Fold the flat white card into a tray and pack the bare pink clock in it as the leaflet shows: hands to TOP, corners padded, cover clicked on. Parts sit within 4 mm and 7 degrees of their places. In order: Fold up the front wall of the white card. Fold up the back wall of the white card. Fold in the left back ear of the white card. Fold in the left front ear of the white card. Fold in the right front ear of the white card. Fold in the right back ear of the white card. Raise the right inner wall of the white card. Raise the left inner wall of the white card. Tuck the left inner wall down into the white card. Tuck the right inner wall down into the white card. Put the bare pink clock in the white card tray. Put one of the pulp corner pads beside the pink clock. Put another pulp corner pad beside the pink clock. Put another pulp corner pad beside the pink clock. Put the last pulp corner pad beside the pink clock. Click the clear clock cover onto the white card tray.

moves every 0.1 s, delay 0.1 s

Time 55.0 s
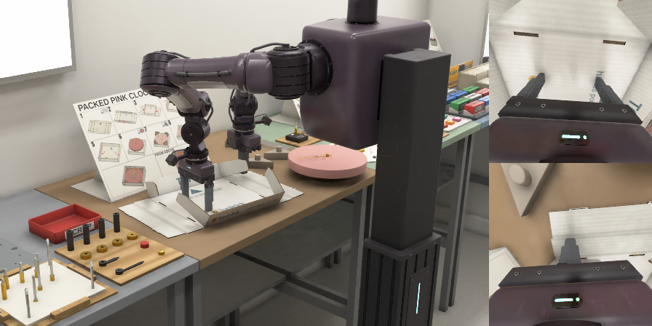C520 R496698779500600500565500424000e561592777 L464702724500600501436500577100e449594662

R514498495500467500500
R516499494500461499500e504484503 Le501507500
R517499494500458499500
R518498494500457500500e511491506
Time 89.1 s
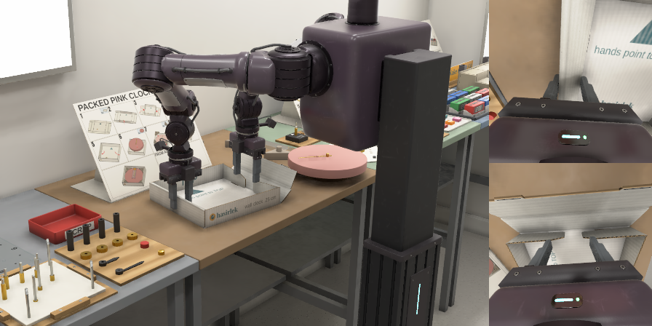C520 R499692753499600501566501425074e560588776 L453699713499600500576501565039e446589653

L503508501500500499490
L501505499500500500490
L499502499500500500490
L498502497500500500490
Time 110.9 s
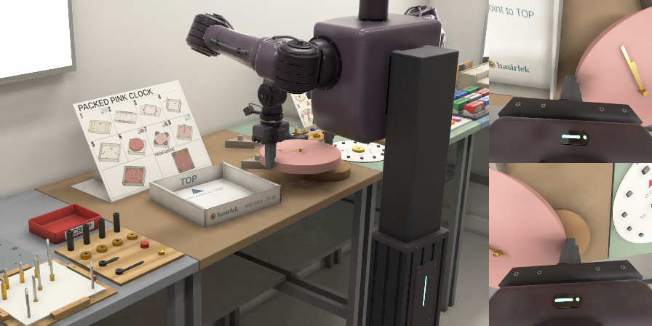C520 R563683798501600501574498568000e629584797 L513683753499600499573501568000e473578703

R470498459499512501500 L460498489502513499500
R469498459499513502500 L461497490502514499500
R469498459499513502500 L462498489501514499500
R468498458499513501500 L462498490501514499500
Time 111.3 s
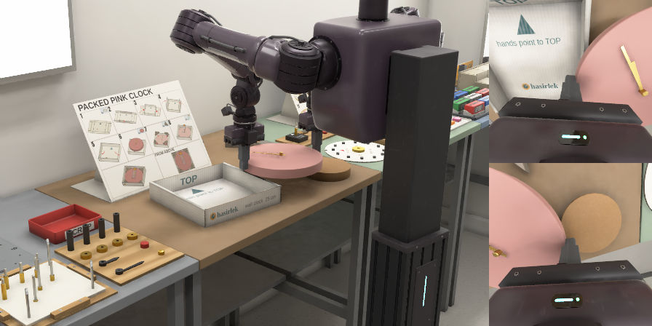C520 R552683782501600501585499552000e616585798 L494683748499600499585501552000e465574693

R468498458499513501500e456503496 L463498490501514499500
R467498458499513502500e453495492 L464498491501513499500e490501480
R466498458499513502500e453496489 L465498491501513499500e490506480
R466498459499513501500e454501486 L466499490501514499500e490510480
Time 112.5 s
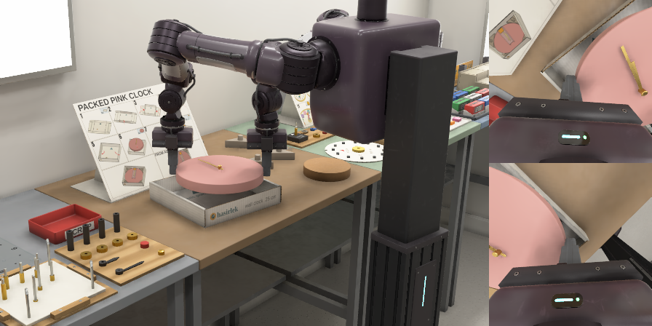C520 R512683732502600500600498497000e562585777 L445683735499600500600501497000e454578670

R495504497e495498494 L503503500500502499500
R498502501500501502500e498498498 L506503501
hold
hold
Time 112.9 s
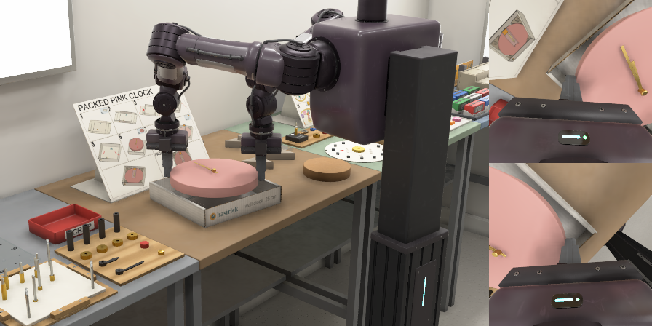C520 R509685729501600500600499494000e558584773 L443685735499600500600501493000e454579670

R497499499
hold
hold
R498499501 L506499499
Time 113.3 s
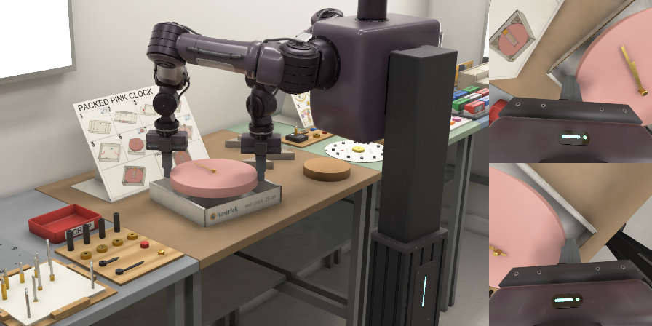C520 R509685729501600500600499493000e558584773 L442685735499600500600501493000e454579670

R499503502 L507504499500500499500
R500508503500499501500 L508510499
R499513502 L507514500500500499500
R498517501 L506517500
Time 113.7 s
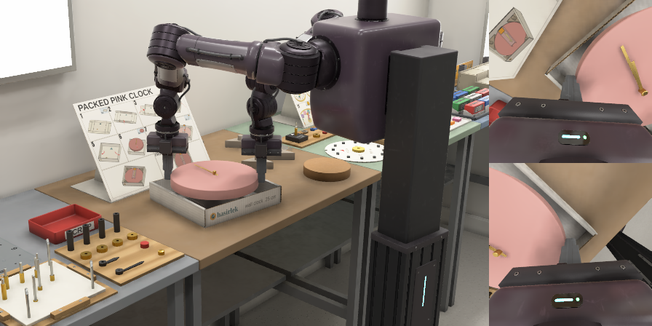C520 R509686730501600500600499494000e558585773 L443686734499600500600501494000e454580670

R498519500 L506520499500500499500
R498519500 L506520499
R498517500 L506518500
R498513501 L506514500
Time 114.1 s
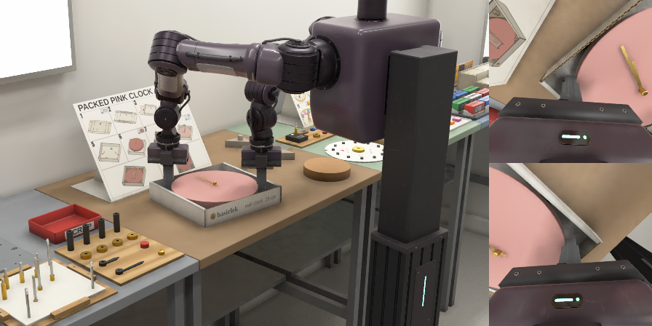C520 R510694730502600500600498494000e557590772 L443695735499600500600501494000e454585673

R498506500 L506507500
R498501500
hold
hold
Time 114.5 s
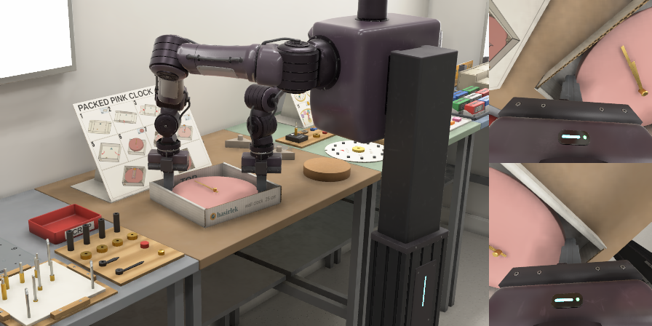C520 R510699730501600500600499494000e557592772 L443700735499600500600501494000e455587674

R500499499 L501499499
R502498499 L497498499
R505498499 L495498499
R506497499 L496497499
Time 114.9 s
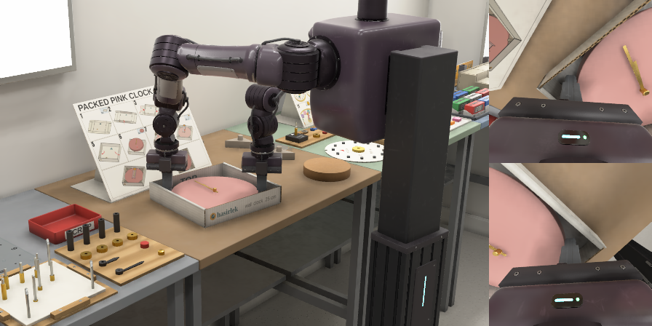C520 R510699730501600500600499494000e557592772 L442700734500600500600500494000e455587674

R505486500 L498489499
R503472501e503481505 L500478500
R502459503 L502468500
R503454508500498500540 L502462499
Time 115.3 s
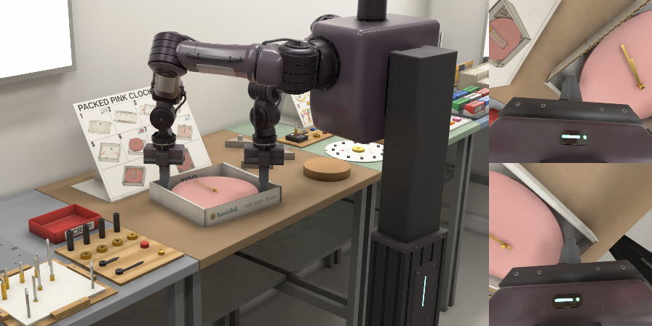C520 R511691730500600500600500494000e559588774 L441693735500600500600500494000e454585672

R505466524500493500540 L502464499
R508482541500489500540 L502473500
R509494550500488500540 L501487501
R508500553500487500540 L501498501
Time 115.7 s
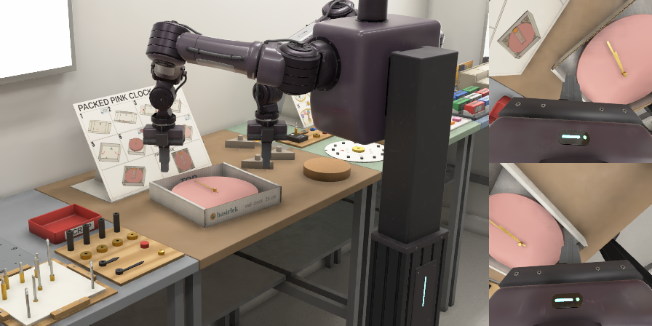C520 R513678740500600500600500504000e566578780 L441681734500600501600500494000e454578668

R508502552500486500535e521491513
R509501551500487500500
R509501550500487500500
R509502551500487500500
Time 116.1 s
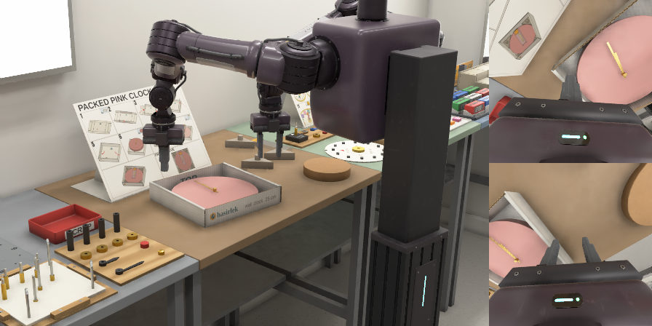C520 R516679766500600500597500526045e577574787 L440680734500600500600500494000e454577668

R509502552501487500500 L502499500
R509502552500487500500
R508501552500486500500
R509501552501486501500e508507505
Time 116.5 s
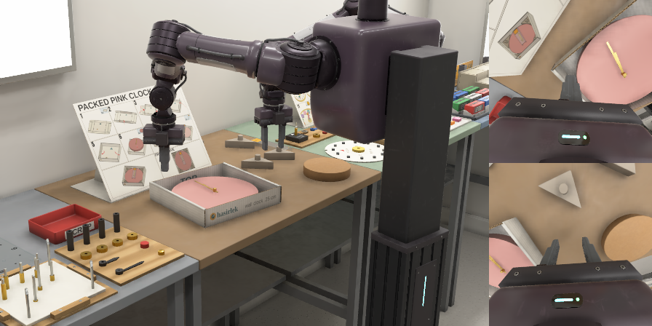C520 R520680789501600499589500545045e584573790 L441680735500600500600500494000e454578668

R509501551501487501500e506512505
R510502551500487500500e501514503
R509501550500487500500e499515502
R508501546500488500500e496518501
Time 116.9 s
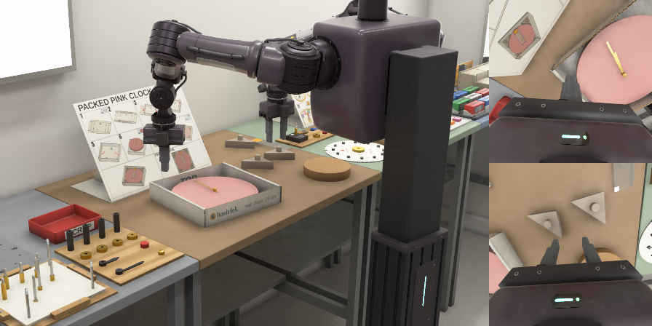C520 R523681812500600499578500562045e587576792 L441680734500600500600500494000e454578668

R506501537501490500500e492516499
R505501527501492500500
R504504514
R502507504
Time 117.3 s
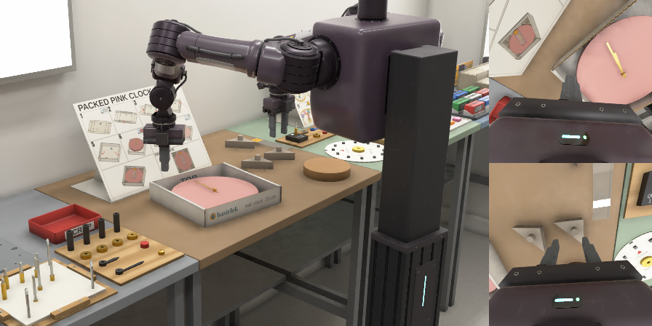C520 R525682827500600500569500572045e586581792 L441680735500600500600500494000e454577668

hold
hold
hold
R502500499
R502500499500499500500
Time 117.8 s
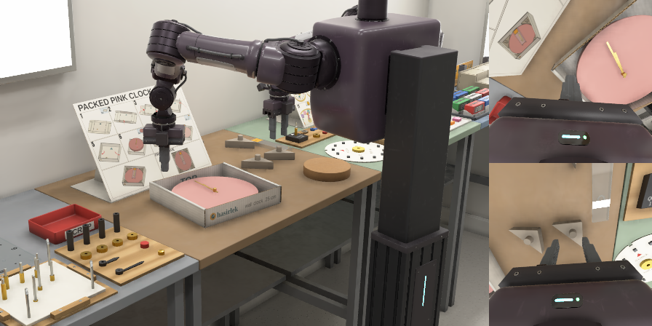C520 R525684827500600500569500572045e585583792 L441680734500600500600500494000e454577668

R503500499 L502499500
R503500500
L502499500
hold
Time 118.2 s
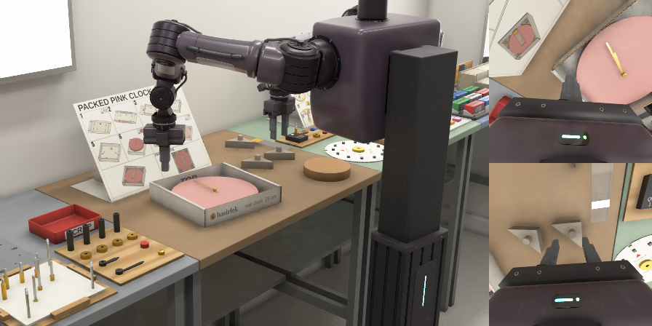C520 R526684828500600500568500573045e585583792 L441680735500600500600500494000e454577668

hold
R502511501
R503523503
R503525502e491525495
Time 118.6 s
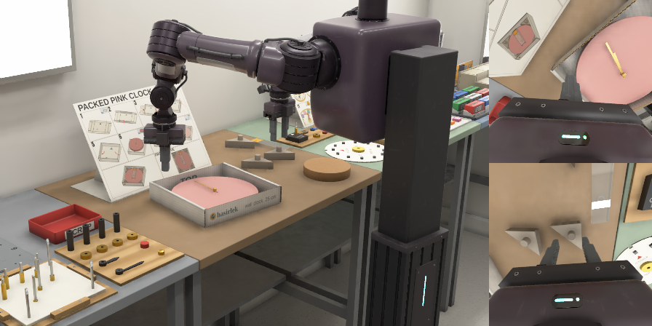C520 R526688828501600500568500573045e585584792 L441680735500600500600500494000e454577669

R501519500e493522496
R502510499
R502502499
hold
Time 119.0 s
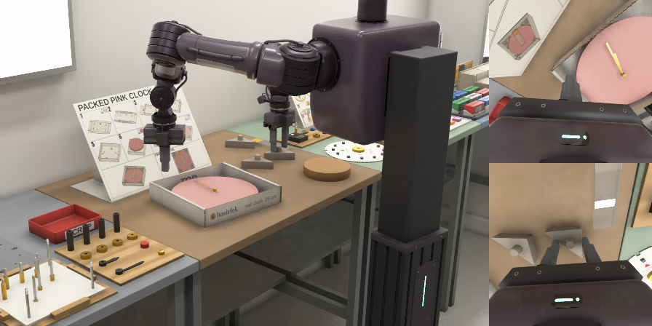C520 R526695829501600500568500573045e583591791 L441680735500600500600500494000e454578668

R502499498500500501460
R502500498500500501460
R501500499500500500460
hold
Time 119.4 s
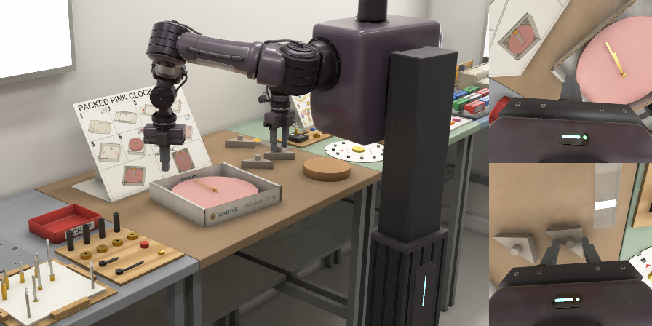C520 R526695829500600500568500573045e584591792 L441680735500600500600500494000e454578668

R502500499500500500466
hold
hold
hold
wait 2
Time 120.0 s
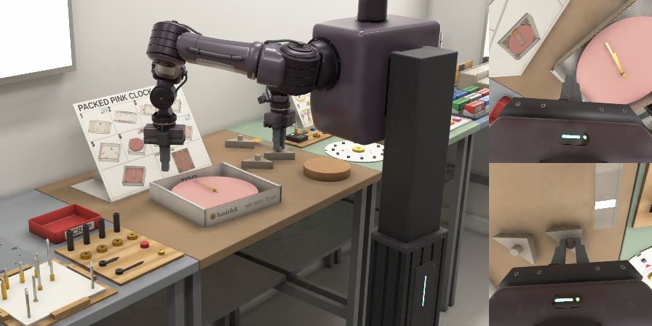C520 R526695829500600500568500573017e583591792 L441680735500600500600500494000e454578668

R502486499
R501472498500501500500
R500462491500505500500
R499461479500509500500
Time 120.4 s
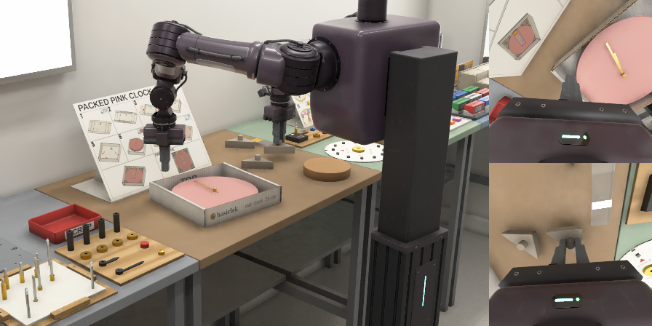C520 R526689829500600500569500573017e585588792 L441680735500600500600500494000e454578668

R497472465500516500500
R495488454499522499500
R493497449499524499500
R492499449500525500500e496500499
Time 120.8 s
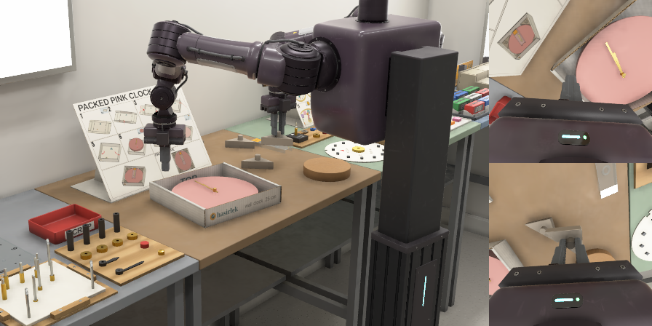C520 R524677812500600500586500551017e591582794 L441680735500600500600500494000e454578668

R493499449500525500500e494496498
R493498449500525500500e489496496
R494499448500525500500e485496494
R493498449500525500500e484500494
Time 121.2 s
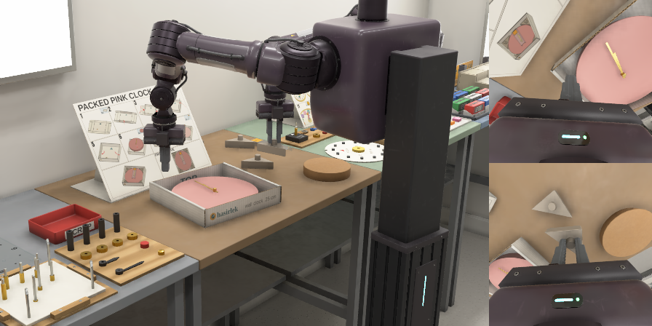C520 R520677790500600500599500515017e590581794 L441680735500600500600500494000e454578669

R493499449499525500500e481499492
R493499449499525500500e478499490
R493499449500525500500e475496487
R494499449500526500500e476499487
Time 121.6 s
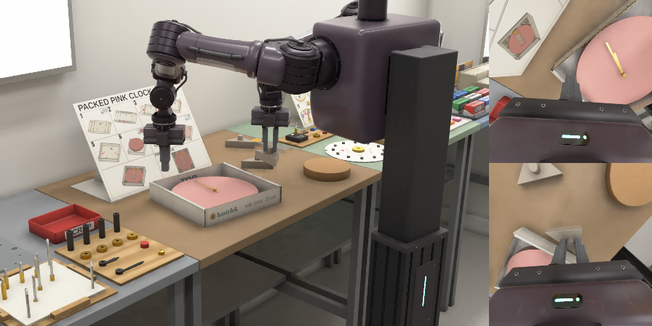C520 R517677770500600500598500482017e582580791 L441680735500600500600500494000e454578669

R494498449500526500500e474500484
R493498449499525500500e473499482
R493498451499524500500e473497480
R494499454500523500500e474498479
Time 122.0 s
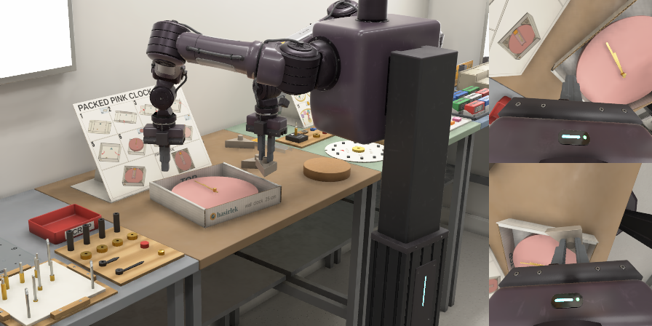C520 R512676745500600500582500443017e570579784 L441680735500600500600500494000e454578669

R496499462500519500500e480501483
R498499472500514500500
R499503485
R501507496500502501500
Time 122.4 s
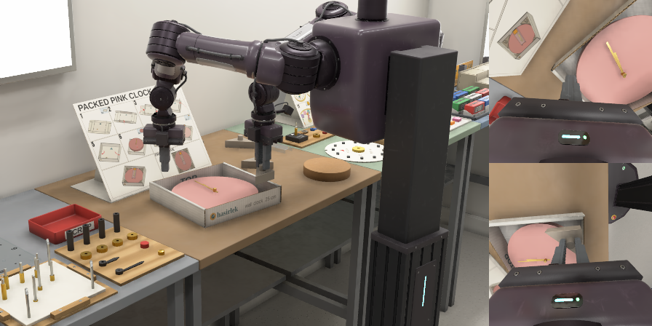C520 R510676730501600500565500424017e561579776 L441680735500600500600500494000e454578669

R502506501
R502503501
R501501500
hold
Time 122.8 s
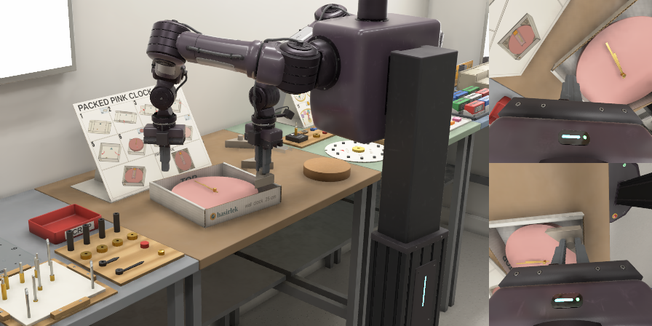C520 R510679730500600500564500423017e560581775 L441680735500600500600500494000e454578669

hold
hold
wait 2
R501499500
R501498500
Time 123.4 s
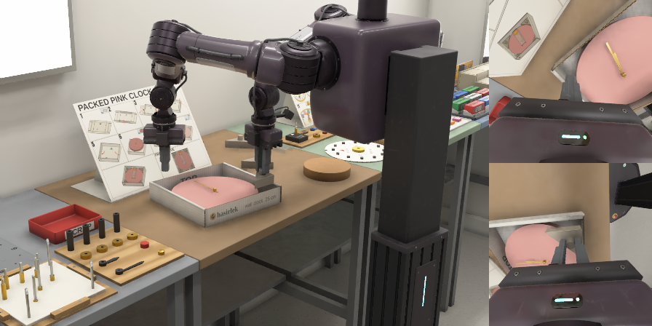C520 R510679730500600500564500423017e560581775 L441680735500600500600500494000e454578669

hold
hold
hold
R501507502
R501514503
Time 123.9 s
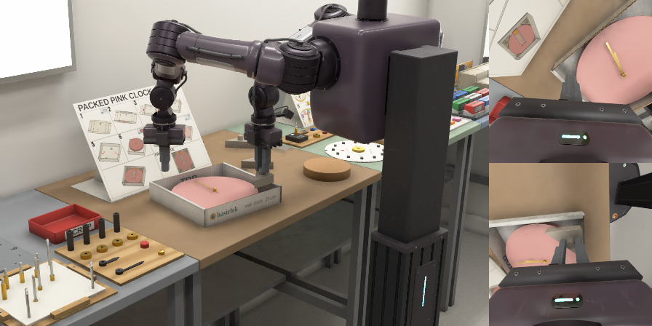C520 R510679730500600500564500424017e560581775 L441680735500600500600500494000e454578669

R507515501
R513512500
R511508499
R507506499
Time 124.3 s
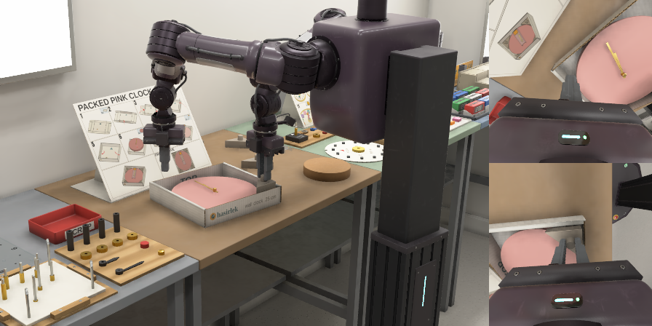C520 R512685731500600500564500424017e561584776 L441681735500600500600500494000e454578669

R504509499
R503513500
R501515500
R500514500
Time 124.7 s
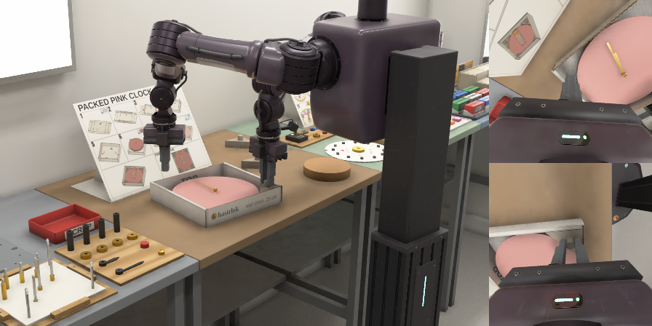C520 R514689730500600500564500424017e561587776 L441680735500600500600500494000e454578669

R501511500
R501507500500500500510
R501503499500500500508
Re498498498
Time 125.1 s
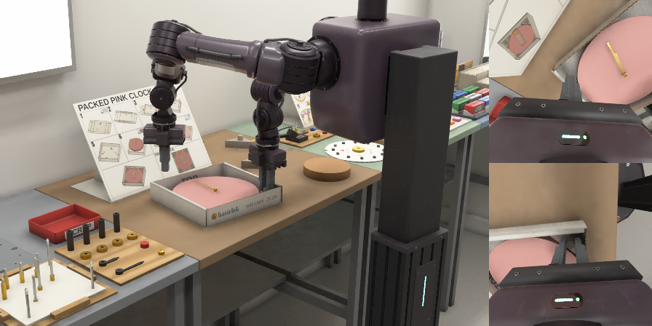C520 R513694730500600500564500423017e560590775 L441680735500600500600500494000e454578669

R501501500
hold
hold
hold
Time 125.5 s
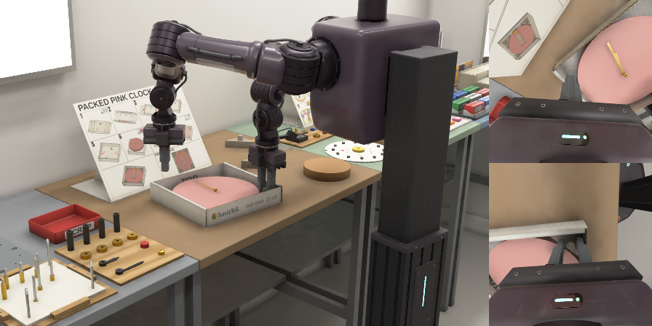C520 R513695731500600500564500423025e560589775 L441680735500600500600500494000e454578669

hold
hold
R501485500
R502471502500500500520
R507463510
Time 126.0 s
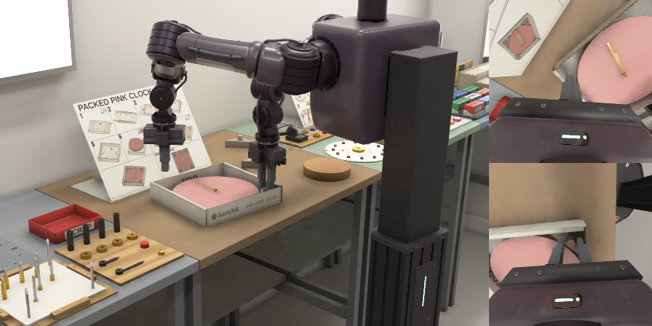C520 R513690731500600500564500424025e560588775 L441680735500600500600500494000e454578669

R514464520
R521478532
R527493541e535490525
R529501545e537492523
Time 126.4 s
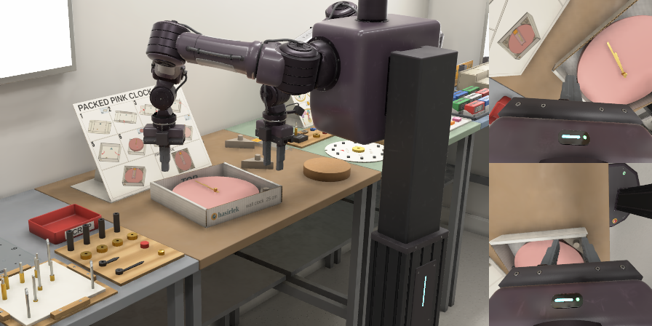C520 R520679741500600500564500423045e569580783 L441680735500600500600500494000e454578669

R528503545e539495521
R529503545e540497518
R529502545e542496516
R529502545e540496512
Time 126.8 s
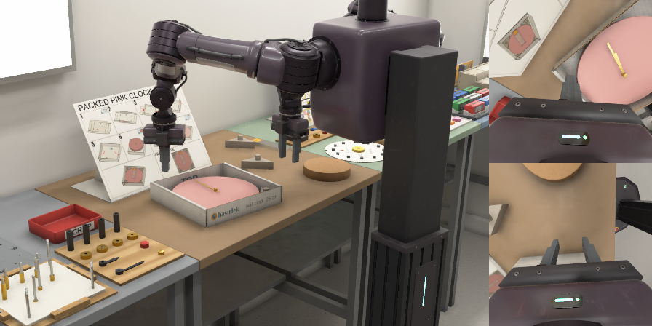C520 R532680762500600500564500424045e587577792 L441680735500600500600500494000e454578669

R529502545
R528502545
R528502545
R528502545
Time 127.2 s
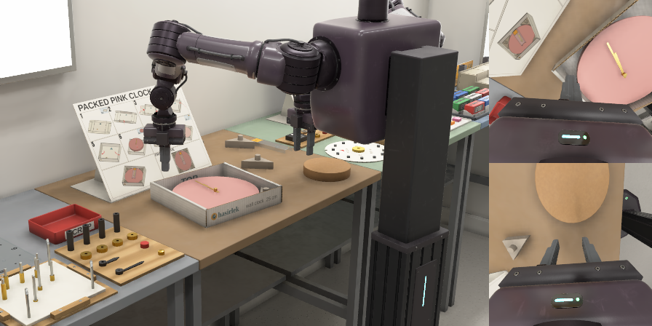C520 R544681782500600500564500424045e605576797 L441680735500600500600500494000e454578669

R528502545e527497500
R528502545e526503500
R527502544e526510500
R528502544
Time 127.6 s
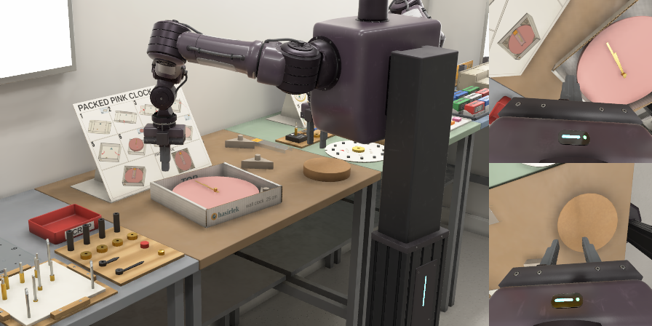C520 R556682802500600500564500424045e620576797 L441680735500600500600500494000e454578669

R528502545
R528501545e512510499
R527502543
R525502539
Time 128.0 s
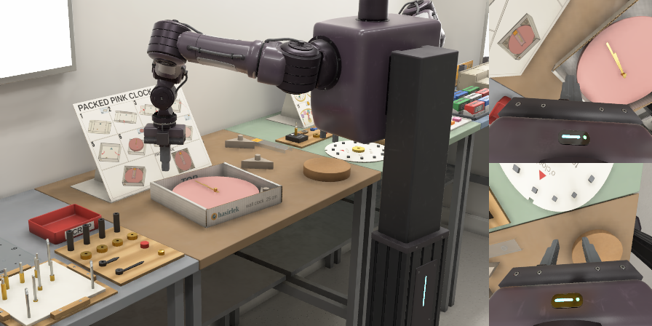C520 R567683819500600500564500424045e629580796 L441680735500600500600500494000e454578669

R521501532
R515500522
R509500513
R504499506
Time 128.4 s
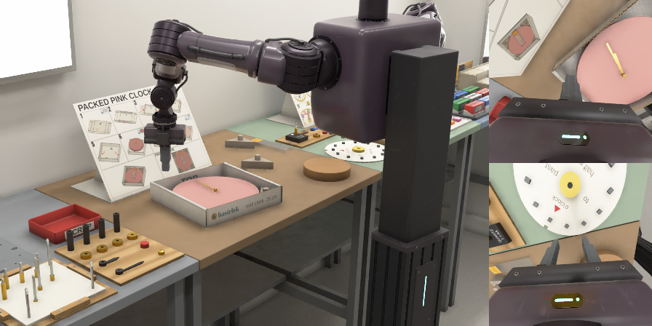C520 R576684835500600500564500424045e631581796 L441680735500600500600500494000e454578669

hold
hold
hold
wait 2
R499499497
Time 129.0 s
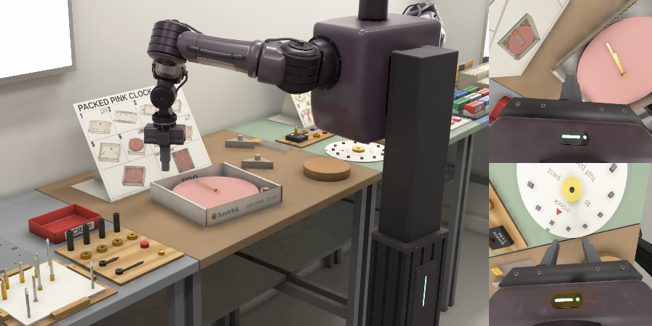C520 R577684836500600500564500423045e631581796 L441680735500600500600500494000e454578669

hold
hold
hold
B502499502
